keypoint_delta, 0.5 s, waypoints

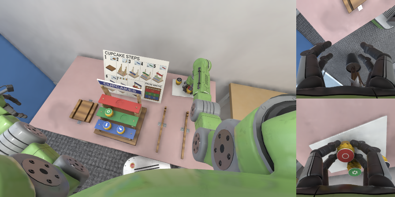R 299 790 498, 0 100 0, -90 0 44, 22, tips 18 -19 146, 18 19 146, -18 20 147, -18 -20 146. L -615 561 232, 0 100 0, 67 0 -74, 71, tips 18 44 146, 18 -43 146, -18 -44 147, -18 44 146. Base. Camera 826, 0 88 48, 100 0 0

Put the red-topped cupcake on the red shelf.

R499466500496499502504499498t500500500i500499500m500498500r500501500 L500500500503500497497500503t500500500i500499500m500500500r500500500 B500500500
